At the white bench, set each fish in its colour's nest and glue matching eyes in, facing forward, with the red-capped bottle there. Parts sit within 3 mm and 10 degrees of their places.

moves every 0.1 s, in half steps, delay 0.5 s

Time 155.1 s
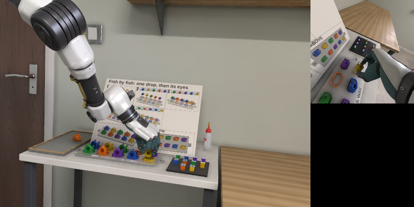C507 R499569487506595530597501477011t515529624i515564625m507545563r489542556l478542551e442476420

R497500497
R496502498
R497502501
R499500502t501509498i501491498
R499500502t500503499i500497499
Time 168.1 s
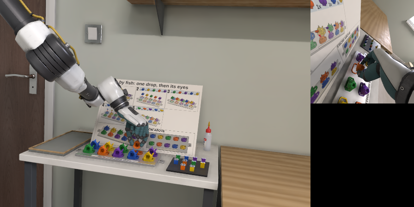C507 R487568503502600502597499475011t515530624i515566625m506545563r490543556l478542550e432495436

R498504504501500498500
R498508504503500499500
R497512503
R497510503
R497504501
R498500499
R499498497
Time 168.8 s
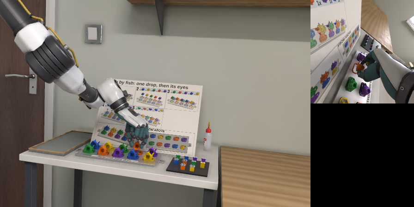C507 R487569503502600503597499475011t515530624i515566625m506545563r490543556l478542550e431496437

R498498495
R497500497
R498502499
hold
R497502501t501508498i501492498
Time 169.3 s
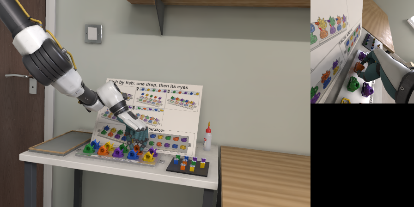C507 R487571504502600504597499475011t515530624i515566625m506545563r490543556l478542550e429498437

Rt500503499i500497499
Rt500499500i500501500
Rt500497500i500503500
Rt500496500i500504500
Ri500504500
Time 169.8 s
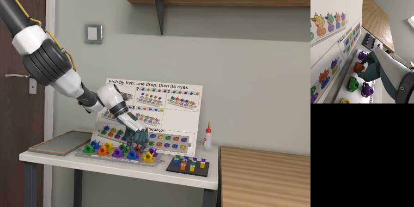C507 R487572503502600503597499475011t515530624i515566625m506545563r490543556l478542550e429498437

hold
Ri500503501
R499496502t500497500i500500501m500499505r500499502l500499501
Rm500498507r500498506l501498505
Rm500498507r500498504l500498504
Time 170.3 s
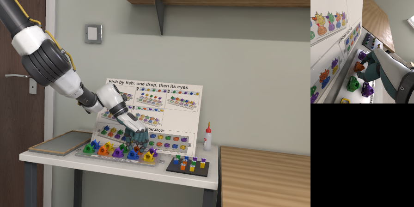C507 R487573503502600504597499475014t515528624i515567625m506545563r490543556l478542550e429498437

Rm500500505
Rm500500502r500500502l500500502
hold
hold
R498488499r500500502l501500502
